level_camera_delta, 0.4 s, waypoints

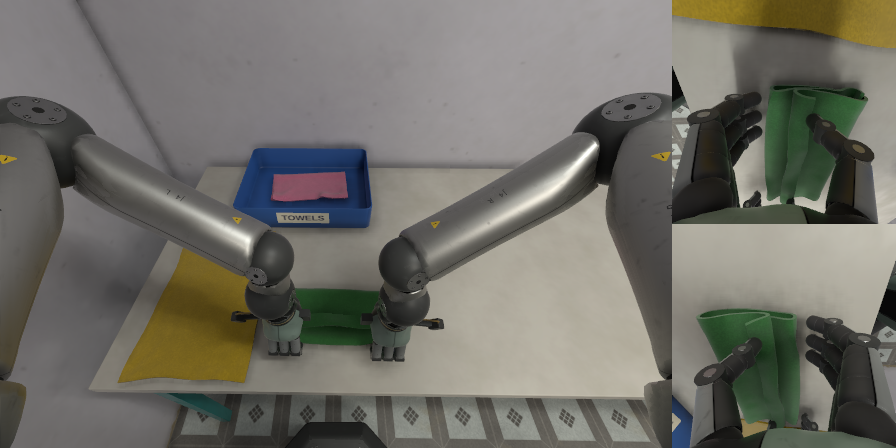R 106 623 229, 1 99 15, -2 15 -99, 51, tips 0 -35 145, 23 33 147, 0 34 147, -23 33 147. L -103 624 239, 0 99 15, 2 -15 99, 51, tips 0 35 145, 23 -34 147, 0 -34 147, -23 -34 147. Base. Head 0 48. Camera 666, 0 75 67, 100 0 0

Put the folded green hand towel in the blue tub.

R499489515490500501501t500500500i500500500m500500500r500500500 L501489513490500500501t500500500i500500500m500500500r500500500 B500500500
